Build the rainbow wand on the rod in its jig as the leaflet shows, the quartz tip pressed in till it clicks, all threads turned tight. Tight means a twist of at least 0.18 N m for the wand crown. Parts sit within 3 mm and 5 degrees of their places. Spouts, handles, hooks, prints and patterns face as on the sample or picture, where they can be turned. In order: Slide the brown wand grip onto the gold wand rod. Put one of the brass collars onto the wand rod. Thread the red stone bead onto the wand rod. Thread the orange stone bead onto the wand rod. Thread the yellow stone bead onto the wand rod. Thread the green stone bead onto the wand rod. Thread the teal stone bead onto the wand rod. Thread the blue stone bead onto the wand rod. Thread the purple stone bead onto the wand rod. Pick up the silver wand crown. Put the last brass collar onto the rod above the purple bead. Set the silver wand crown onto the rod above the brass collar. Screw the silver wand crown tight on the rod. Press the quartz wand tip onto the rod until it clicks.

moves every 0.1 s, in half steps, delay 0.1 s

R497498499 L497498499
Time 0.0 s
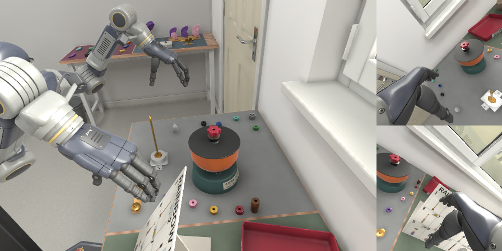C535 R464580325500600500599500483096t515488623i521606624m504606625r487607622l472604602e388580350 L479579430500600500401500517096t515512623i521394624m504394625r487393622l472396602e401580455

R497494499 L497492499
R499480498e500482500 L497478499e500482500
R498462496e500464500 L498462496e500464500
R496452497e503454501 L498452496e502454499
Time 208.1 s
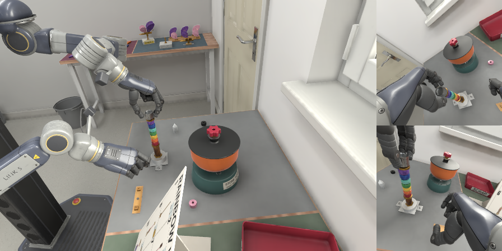C535 R450621377506593537599499486029t516517607i516578608m506544574r490540566l478539560e358602321 L462592405500600500402500480029t515475624i524431625m506430625r490460566l479461559e425559475

hold
hold
L498498501500502500500t500495500i500505500m500505500
L498498501500506500500
L498498501500508500500t500495500i499505500m500505500
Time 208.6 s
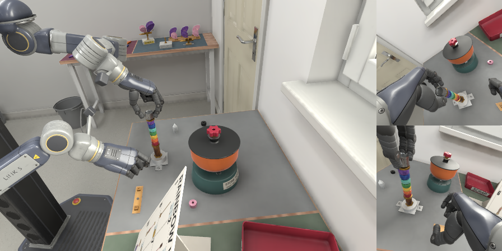C535 R450621376506593537599499486029t516517607i516578608m506544574r490540566l478539560e358602321 L463592405500600500402500482023t515472624i524435626m506434625r490460566l479461559e425559476

L496500502500514500500t500496499m500502499
L496500502500530500500t501486496i499507498m500506497r500500498l500499498e493498531
L498500501500546500500t502478492i499511496m500509495r500500497l501500497
L498498501500566500500t501481494m500509497
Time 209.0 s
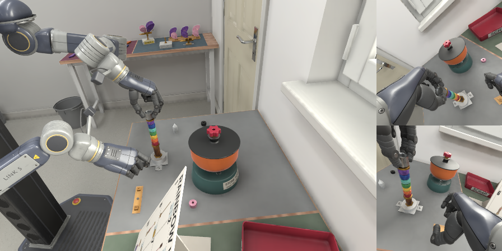C535 R450621376506593537599499486029t516517607i516578608m506544574r490540566l478539560e358602321 L462592405500600501400500504019t516470624i524436625m506435624r490459564l479461558e424559482

L496498502498582501500i498510497r500500497l501499498e474506568
L499498503498590501500r500500497l501499498
L498498501500592500500t501483494l500500498
L498498501497592499500t500484495i499509497m500507497r500500497l500500498
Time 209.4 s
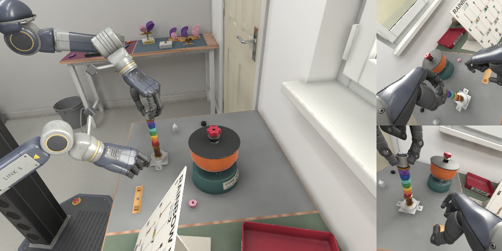C535 R450621377506593537599499486029t516517607i516578608m506544574r490540566l478539560e358602321 L462592405500600501423499564019t516470624i524436625m506436625r490460561l479460555e418561494

L498498501497590499500t500485496m500507498l500500498
L498498501500590500500t500486496i499508498r500499497l500499498
L498498501500592500500m500506498l500499498e517494471
L498498501500594500500i498507498r500499498l500499498
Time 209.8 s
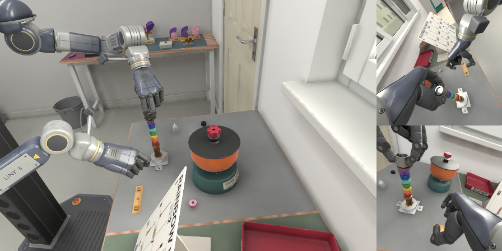C535 R450621377506593537599499486029t516517607i516578608m506544574r490540566l478539560e358602321 L463592406500600500481500598019t515470624i524437625m506436625r490459558l479459553e419562493

L497498499499592498500t500487496
L497498499499592498500t500488496i499506498m500505498r499499499l500499499
L497498499500590500500e534462422
L499498498500576500500t500488497r499499499
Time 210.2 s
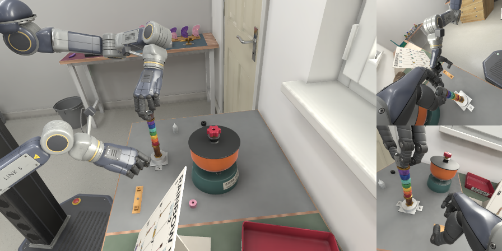C535 R450621377506593537599499486029t516517607i516578608m506544574r490540566l478539560e358602321 L463592406499600500548500588019t515470624i524437625m506436625r490458557l478458551e425557479

L499496498499556498500r500499499
L498496501500530500500t500486496i499507498
hold
hold
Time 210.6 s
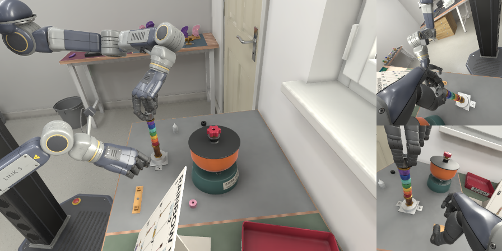C535 R450621376506593537599499486029t516517607i516578608m506544574r490540566l478539560e358602321 L463592405499600500569501572019t515470624i524437625m506435625r490457556l478458551e427553471

Lt500487496
hold
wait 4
L496496500499490498500t500494498i499503499m500503499
L496496500499474498500t501500500i500501500m500501500
